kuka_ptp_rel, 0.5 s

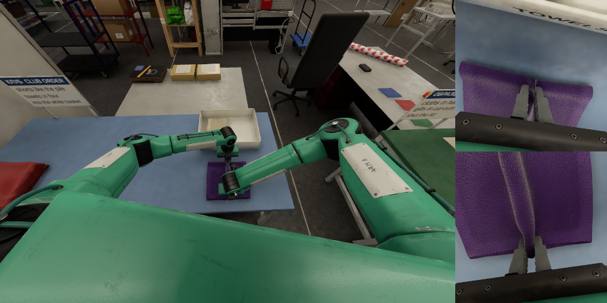R joints 75 3 -127 102 -127 60 -76, 388 45 36, 14 4 -99, 22 -98 0, 11. L joints 53 23 -82 79 61 -78 70, 571 91 36, -6 -2 -100, 23 -97 0, 10. Torso joints 803. Base. Head 10 55. Camera 128 14 783, 56 10 -82, 17 -98 0

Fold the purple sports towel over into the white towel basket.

R: PTP_REL {A1 4.81, A2 1.26, A3 2.84, A4 5.84, A5 3.28, A6 3.06, A7 0.66}
R: GRIP(6.0)
L: PTP_REL {A1 2.65, A2 1.88, A3 1.84, A4 6.11, A5 1.03, A6 -5.09, A7 2.66}
L: GRIP(6.5)
